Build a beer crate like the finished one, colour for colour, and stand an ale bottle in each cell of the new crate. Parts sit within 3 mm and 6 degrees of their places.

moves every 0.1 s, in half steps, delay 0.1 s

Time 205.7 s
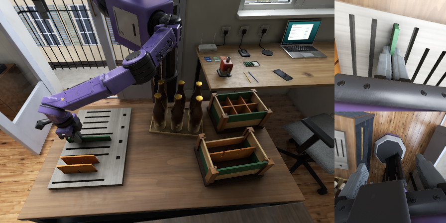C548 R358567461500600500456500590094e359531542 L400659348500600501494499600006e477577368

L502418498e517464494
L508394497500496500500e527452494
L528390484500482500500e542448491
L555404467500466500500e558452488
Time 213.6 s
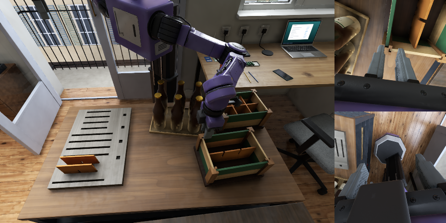C548 R358567461500600500456500590094e359532542 L533630337501600501514500401024e570591413

L373512473498504502500
L373514473
L375512471
L375512473500502502500
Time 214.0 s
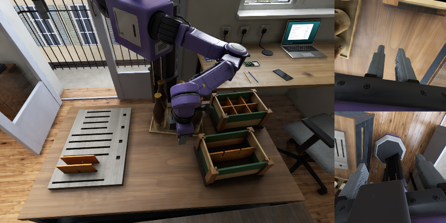C548 R358567461500600500456500590094e359532542 L510633333501600500512500401024e564585399

L375512473
L373512473500502502500
L373512471498504502500
L373512471
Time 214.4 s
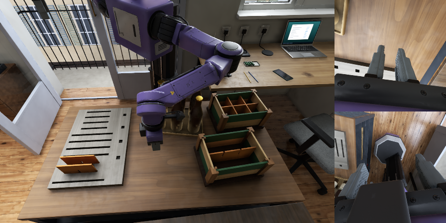C548 R358567461500600500456500590094e359532542 L486635328501600501511501401024e552576383

L375512473
L375512473500502502500
L373512473
L373510471498502502500
